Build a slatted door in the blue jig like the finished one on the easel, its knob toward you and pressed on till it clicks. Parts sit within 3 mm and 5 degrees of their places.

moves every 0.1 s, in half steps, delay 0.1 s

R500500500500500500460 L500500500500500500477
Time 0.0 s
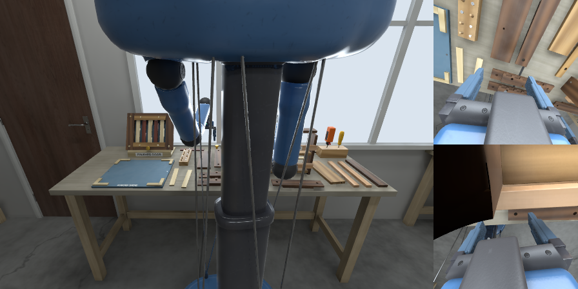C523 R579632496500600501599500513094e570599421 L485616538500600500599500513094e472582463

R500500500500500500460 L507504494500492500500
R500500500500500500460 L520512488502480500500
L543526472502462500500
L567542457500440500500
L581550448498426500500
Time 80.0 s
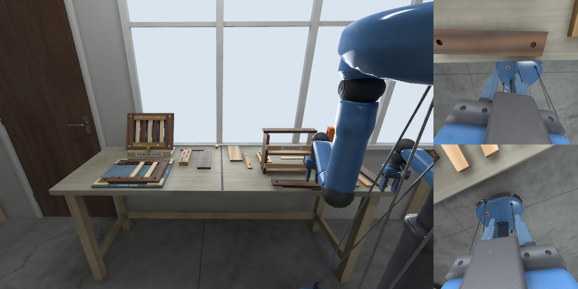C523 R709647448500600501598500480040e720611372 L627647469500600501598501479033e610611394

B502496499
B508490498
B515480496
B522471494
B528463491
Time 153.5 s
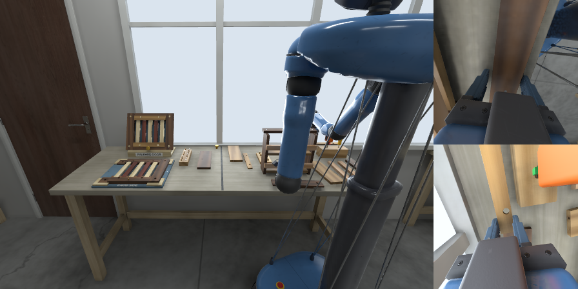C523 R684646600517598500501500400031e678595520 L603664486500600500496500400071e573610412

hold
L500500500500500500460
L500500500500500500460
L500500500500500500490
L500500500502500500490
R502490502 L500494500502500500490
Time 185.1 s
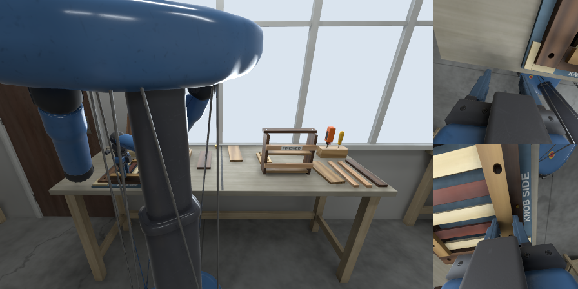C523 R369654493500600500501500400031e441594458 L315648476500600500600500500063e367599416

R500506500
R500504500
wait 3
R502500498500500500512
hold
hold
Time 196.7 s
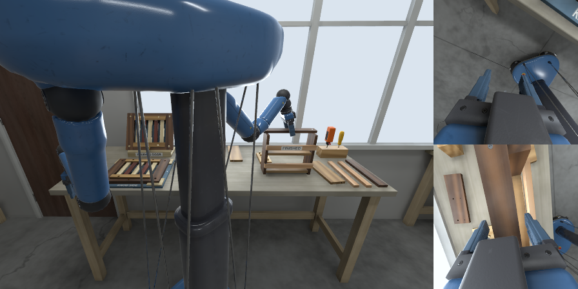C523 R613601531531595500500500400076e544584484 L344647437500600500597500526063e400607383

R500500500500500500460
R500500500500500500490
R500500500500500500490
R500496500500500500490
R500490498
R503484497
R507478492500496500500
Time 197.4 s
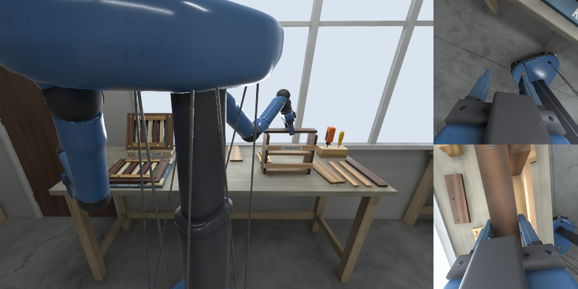C523 R613601531531595500500500400054e544584484 L344647437500600500597500526063e400607383

R513478485500492500500
R518480478500488500500
R519478475498486498500
R520482477498488498500
R513490485498492500500
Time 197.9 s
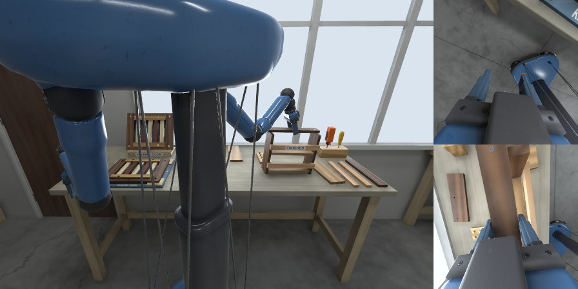C523 R618599528531595504509501400054e547583482 L344646437500600500597500526063e400607383

R506498491498496500500
R499500494
R495504497
R497502497
R500500498
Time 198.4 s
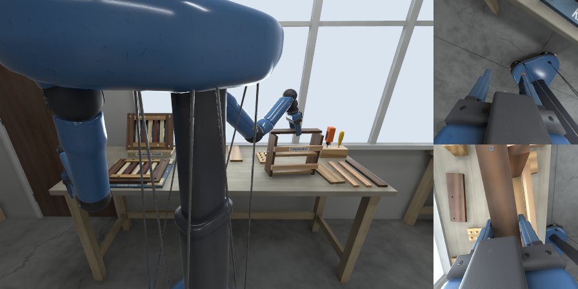C523 R620600526531595504513500401054e547584480 L344646437500600500597500526063e400607383

R500498498
hold
hold
R498490498500500500500
hold
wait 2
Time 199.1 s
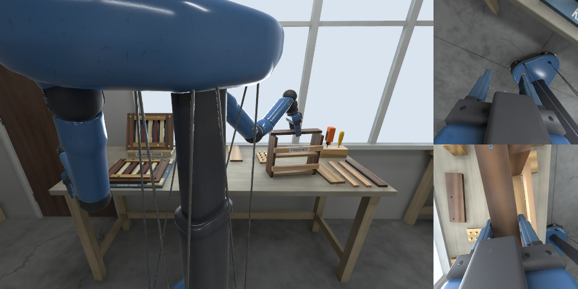C523 R620601526531595504513500401054e547584480 L344646437500600500597500526063e400607383

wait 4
R495488497500500500526
R497496497
hold
hold
R498500498
hold
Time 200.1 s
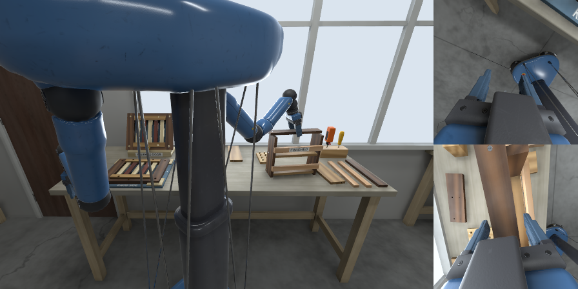C523 R620600526531595504513500401080e547584480 L343647437500600500597500526063e400607383

hold
R500496500
R500486498500498500500
R502468498502498500500
R502452500503500497500
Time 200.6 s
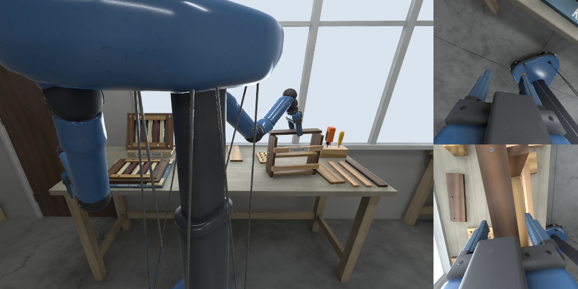C523 R620599526531595504514500401080e548583480 L344647437500600500597500526063e400607383

R502450502505500493500
R500462502507500492500
R500476502505500495500
hold
hold
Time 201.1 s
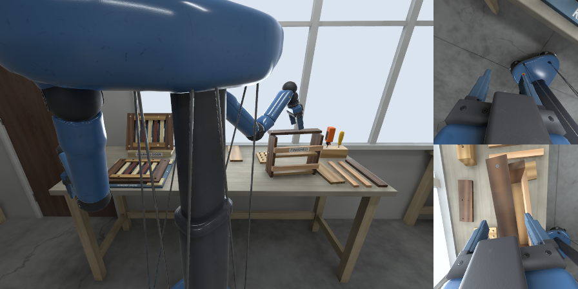C523 R620589526536593509514504401080e549581481 L344647437500600500597500526063e400607383

R500498502500500500514 L498498500500502500500
R495494513502494500500 L491488508500508500500
R484488530502484500500 L482474520500518500500
R469480554504470499500 L463454539502534502500
R456476573506456499500 L448438552503550505500
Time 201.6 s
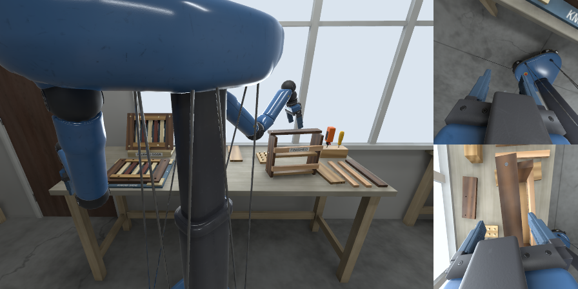C523 R618587531535593513522505403094e549581483 L341643440500600500599500516063e397606385

R447490579500444502500 L440428562504558507500
R440508574492436502500 L438424564506560509500
R436534565484430501500 L438420564504560509500
R432552555478428501500 L440420562502558508500
R429560552474426502500 L442424562499558504500
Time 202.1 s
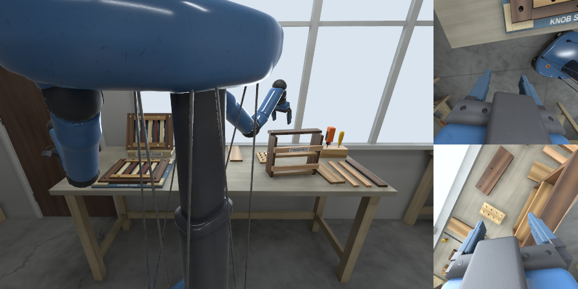C523 R602590550523595523572500431094e544580489 L324622457494600505592508462063e382595400

R429562550474426503500 L446432554497554503500
R432560545473428508500 L460448541496540501500
R437556540475434509500 L475466526496524499500
R453540530481448508500 L488482511498512498500
R469524519487466507500
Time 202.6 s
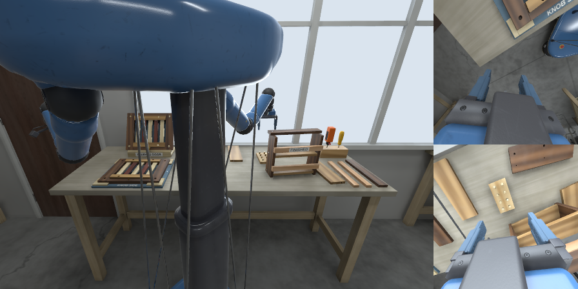C523 R583606563506599509599494490094e537578496 L313608468496600504572506431063e369577412

R485510507495484503500
hold
hold
hold
hold
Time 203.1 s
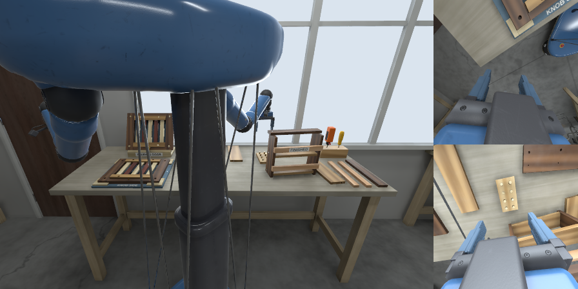C523 R581608564504600505600496502094e536577499 L313608468496600504571506430063e369576413

R500506500e502504502 L500506500e500506500
R500518500e500516502 L500518500e500518500
R500530500e500530502 L502532500e500532500
R500542500e500538500 L500542500e500540500
R500550500e500542498 L500550500e502544498
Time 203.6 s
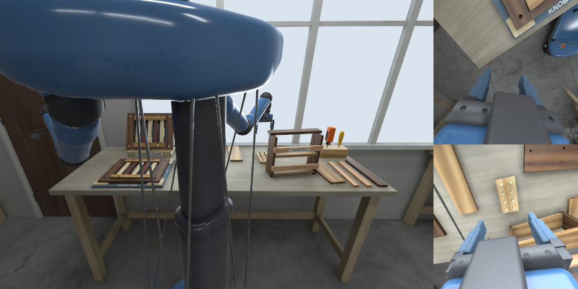C523 R581613564504600505600496502094e536580499 L313613468496600504572506430063e369580413

R500546500e500540500 L500546500e502542500
R500540500e500538500 L500540500e500540500
R502534498500500500500e502536502 L500534500e498538500
R502536498e502538502 L500536500e500540500
R500538500e500540502 L500538500e500540500
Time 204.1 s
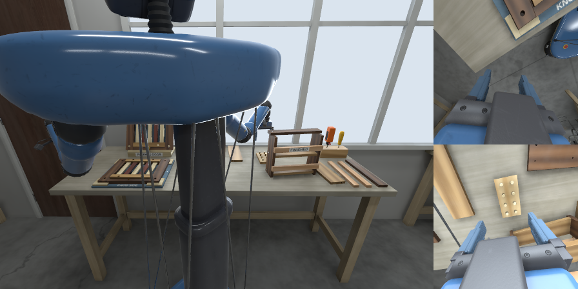C523 R581625564504600505600496502094e536591499 L313625468496600504572506430063e369591412

R500540500e500540500 L500540500e500540500
R500540500e500540500 L500540500e500540500
R500538500e500540500 L500538498e500540500
R500538500e500540500 L500538498e500540500
R500538500e500540500 L500538500e500540500
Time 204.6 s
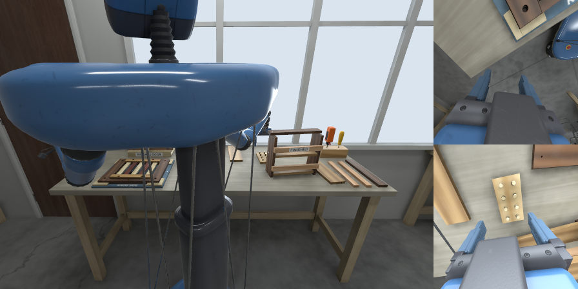C523 R581636564504600505600496501094e536602499 L313636468496600504572506430063e369602412

R500540498e500540500 L500540500e500540500
R500538500e500538500 L500538500e500540500
R500530500e502536502 L500530500e498538500
R500518500e503528503 L500518500e498528502
hold
